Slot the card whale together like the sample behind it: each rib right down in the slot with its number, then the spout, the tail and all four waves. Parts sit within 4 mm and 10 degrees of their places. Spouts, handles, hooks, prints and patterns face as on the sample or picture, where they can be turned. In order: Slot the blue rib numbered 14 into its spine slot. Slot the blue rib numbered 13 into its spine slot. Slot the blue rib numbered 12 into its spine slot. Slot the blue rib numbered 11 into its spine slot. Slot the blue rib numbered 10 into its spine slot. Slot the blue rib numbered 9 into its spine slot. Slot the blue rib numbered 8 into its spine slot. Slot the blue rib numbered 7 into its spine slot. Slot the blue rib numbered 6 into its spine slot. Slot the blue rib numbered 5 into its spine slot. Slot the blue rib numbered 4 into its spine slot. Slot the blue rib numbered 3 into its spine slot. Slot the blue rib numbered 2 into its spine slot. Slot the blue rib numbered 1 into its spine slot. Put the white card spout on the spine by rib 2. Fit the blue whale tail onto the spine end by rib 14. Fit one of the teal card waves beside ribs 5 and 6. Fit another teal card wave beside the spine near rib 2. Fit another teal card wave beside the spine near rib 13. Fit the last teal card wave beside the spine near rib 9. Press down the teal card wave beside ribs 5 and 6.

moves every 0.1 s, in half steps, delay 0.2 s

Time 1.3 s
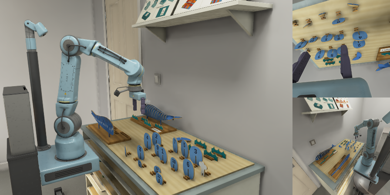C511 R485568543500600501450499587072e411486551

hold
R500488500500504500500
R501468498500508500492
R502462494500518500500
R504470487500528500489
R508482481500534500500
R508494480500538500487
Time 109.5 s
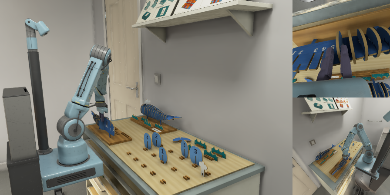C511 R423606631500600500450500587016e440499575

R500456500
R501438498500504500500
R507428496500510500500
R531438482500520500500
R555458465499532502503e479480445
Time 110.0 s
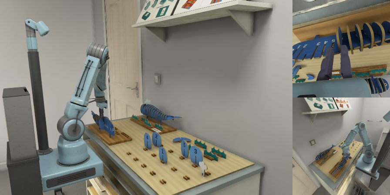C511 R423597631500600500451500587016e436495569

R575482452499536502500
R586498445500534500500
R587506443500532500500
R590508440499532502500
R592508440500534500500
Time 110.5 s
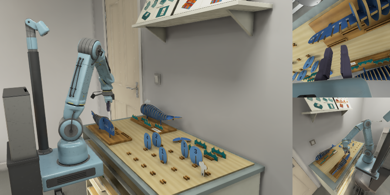C511 R439587621499600500476500597019e430490555

R588508443500532500503
R589508442500532500500
R591508442500532500500e530506476
R589508442500532500500
R590510440500534500500
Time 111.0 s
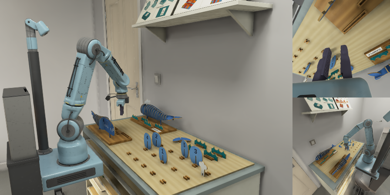C511 R463589605498600500507500600022e432490548

R587510441498534499500
R588508443498532499500
R590508444500532500500
R589508442500534500500e547522475
R587510443500534500500
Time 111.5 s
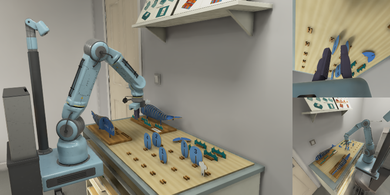C511 R488591590498600501538500593022e442493543

R587510441500534500500
R587508443500532500500
R588508443500534500500
R588510443500534500500
R587510443500534500500
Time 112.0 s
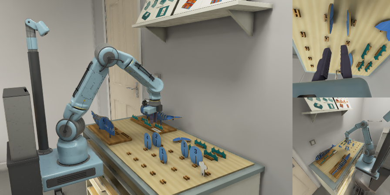C511 R512594574497600502565500576022e455499537

R587508443500534500500e551538478
R588510443500534500500
R583520446501532498500
R573528451501532498500
R553538464500526500500
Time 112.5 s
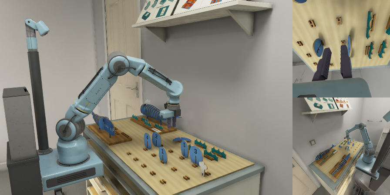C511 R537596558497600503586501551022e470509532

R531540480500518500500
R512526495
R502508499
hold
hold
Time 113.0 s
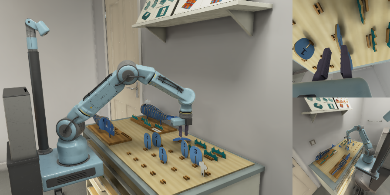C511 R549605550498600504595500532022e479519530

R496520499
R494540498
R494550498
R492542500
R494528498
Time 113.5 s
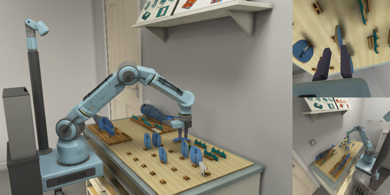C511 R549609550498600504595500532022e480520530

R498512499
hold
hold
R500500500500502500478
hold
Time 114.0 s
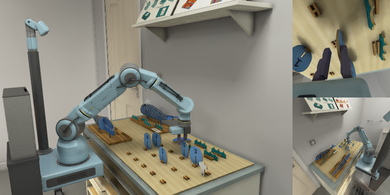C511 R548615550498600504595500532022e482522530

hold
hold
hold
hold
R501496498
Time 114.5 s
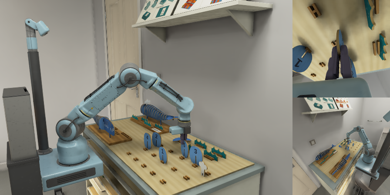C511 R548615550498600504595500531004e482522530

R501478498e492494491
R498458501500496500500
R482442511500484500500
R463436524500474500500
R443440537500468500500
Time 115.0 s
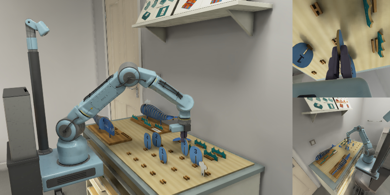C511 R547609550498600504594500534004e478518529

R427452547500466500500
R421462553499466502500
R417466554499466502500
R417470554500468500500e444458512
R417470554500470500500e444462512
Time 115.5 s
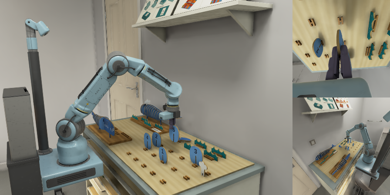C511 R531596560498600503581500559004e466507532

R417470554500468500500e443464516
R417470554500468500500e442468518
R416470556498468499500e442470520
R416474556498468499500
R416476556500466500500
